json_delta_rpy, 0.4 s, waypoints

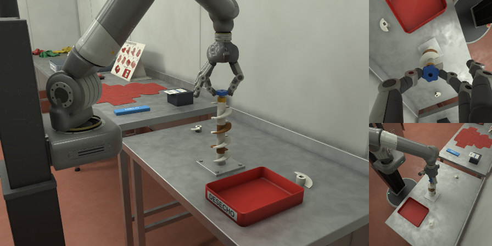R 589 29 309, 0 0 -100, -86 51 0, 36, tips 0 -31 176, 30 94 177, 0 28 178, -30 94 176. Camera -141 -956 610, 47 82 -33, 86 -50 -1

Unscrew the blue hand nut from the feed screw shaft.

{"arm": {"position": {"x": 0.0, "y": -0.9, "z": 0.4}, "rotation": {"roll": 0.1, "pitch": 0.2, "yaw": -20.5}, "grip": 0.31, "thumb": {"thumb_x": 0.0, "thumb_y": -7.4, "thumb_z": 0.0}, "index": {"index_x": 0.0, "index_y": 6.0, "index_z": -3.0}, "middle": {"middle_x": 0.0, "middle_y": 7.3, "middle_z": 0.3}, "ring": {"ring_x": 0.0, "ring_y": 6.0, "ring_z": -2.0}}}
